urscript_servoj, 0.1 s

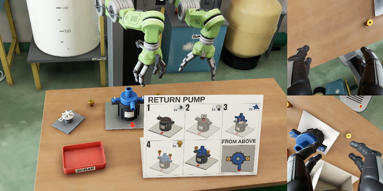R joints -6 3 91 19 61 -148 -43, 550 -143 1024, 0 1 -100, -34 94 1, 76, tips 19 -46 147, 18 46 147, -18 46 147, -18 -46 147. L joints -9 -8 84 40 68 -149 128, 521 102 986, 2 -11 -99, -57 -82 8, 126, tips 18 74 147, 18 -74 147, -18 -74 147, -18 74 147. Torso joints 725. Base. Camera 1516 -556 1833, -70 29 -65, 33 94 5
servoj([-0.1117, 0.0551, 1.5822, 0.3346, 1.0620, -2.5883, -0.7482]) # right
rq_move(102) # right
set_thumb([0.019, -0.046, 0.147]) # right
set_index([0.018, 0.046, 0.147]) # right
set_middle([-0.018, 0.046, 0.147]) # right
set_ring([-0.018, -0.046, 0.147]) # right
servoj([-0.1547, -0.1442, 1.4603, 0.7020, 1.1846, -2.6053, 2.2411]) # left
rq_move(0) # left
set_thumb([0.018, 0.074, 0.147]) # left
set_index([0.018, -0.074, 0.147]) # left
set_middle([-0.018, -0.074, 0.147]) # left
set_ring([-0.018, 0.074, 0.147]) # left
set_torso([0.725])
set_base([0.000, 0.000, 0.0000])

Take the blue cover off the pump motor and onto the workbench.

servoj([-0.0198, 0.2160, 1.5349, 0.2363, 1.1041, -2.6437, -0.4293]) # right
rq_move(101) # right
set_ring([-0.018, -0.047, 0.146]) # right
servoj([-0.1549, -0.1439, 1.4696, 0.6954, 1.1893, -2.6109, 2.2462]) # left
set_torso([0.723])
